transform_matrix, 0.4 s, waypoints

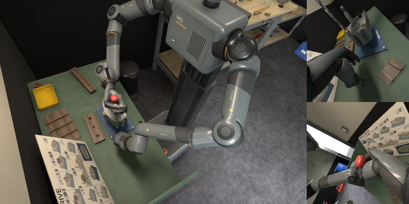R 470 21 1136, -35 94 2, 91 34 -25, 0, tips 16 57 116, 23 43 120, 6 48 121, -13 55 120. L 513 71 880, 0 0 -100, -22 97 0, 58, tips 16 -9 124, 27 -84 125, 6 -84 125, -13 -40 67. Base. Camera 698 392 1807, -42 -39 -82, -77 63 10
right matrix: 0.244 0.906 -0.345 0.470 0.068 0.339 0.938 0.021 0.967 -0.252 0.022 1.136; gripper: 0.000; thumb: 0.016 0.057 0.116; index: 0.023 0.043 0.120; middle: 0.006 0.048 0.121; ring: -0.013 0.055 0.120
left matrix: -0.975 -0.224 0.000 0.513 -0.224 0.975 0.000 0.071 0.000 0.000 -1.000 0.880; gripper: 0.058; thumb: 0.016 -0.009 0.124; index: 0.027 -0.084 0.125; middle: 0.006 -0.084 0.125; ring: -0.013 -0.040 0.067
base: 0.000 0.000 0.000

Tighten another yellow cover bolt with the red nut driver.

right matrix: 0.253 0.932 -0.258 0.474 0.051 0.254 0.966 0.022 0.966 -0.257 0.017 1.136; thumb: 0.020 0.062 0.114; index: 0.023 0.040 0.119; ring: -0.013 0.053 0.119
left thumb: 0.017 -0.009 0.123
